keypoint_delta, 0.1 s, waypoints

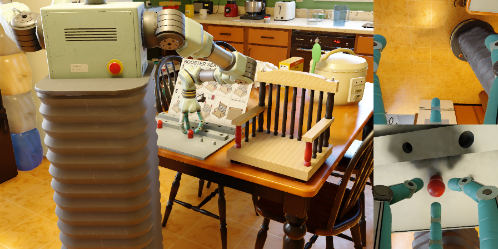R 2 664 1645, 0 100 0, 30 0 -95, 41, tips 0 -29 147, 25 14 147, -25 14 147. L -519 248 1739, 0 100 0, 100 0 -2, 142, tips 0 82 147, 71 -41 147, -71 -41 147. Base. Camera 712, -1 36 93, 100 2 0

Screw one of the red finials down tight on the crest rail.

R500522500504500487496500513t500509500i493496500m507496500 L500500500 B500500500
